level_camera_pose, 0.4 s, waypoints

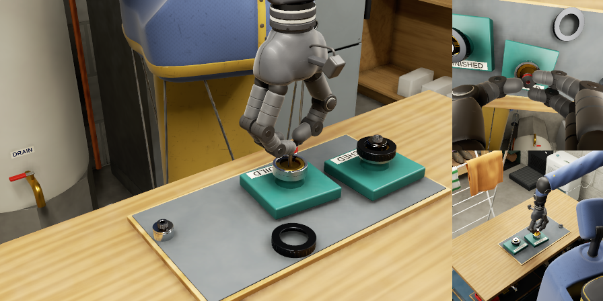R 84 399 719, 1 100 -1, -81 1 -59, 10, tips 0 -19 159, 15 16 161, -15 11 160. Camera 494, -1 49 87, 100 3 0
R521600430501600499419501441010t500500500i500500500m500500500

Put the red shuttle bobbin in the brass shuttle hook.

R521602430505600500419504441000t500504498i500495497m500498499
